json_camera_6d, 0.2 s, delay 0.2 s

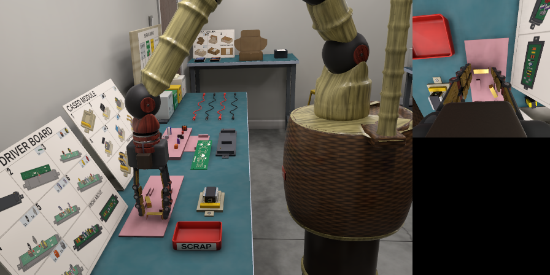R -133 179 982, 5 94 33, -99 1 11, 52. Camera 1339, -4 -94 -33
{"arm": {"position": [-0.133, 0.179, 0.982], "rotation": [-0.103, 0.331, -0.938, -0.994, 0.009, 0.113], "gripper": 0.052}}

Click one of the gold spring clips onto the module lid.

{"arm": {"position": [-0.134, 0.180, 0.983], "rotation": [-0.103, 0.330, -0.938, -0.994, 0.008, 0.112], "gripper": 0.031}}
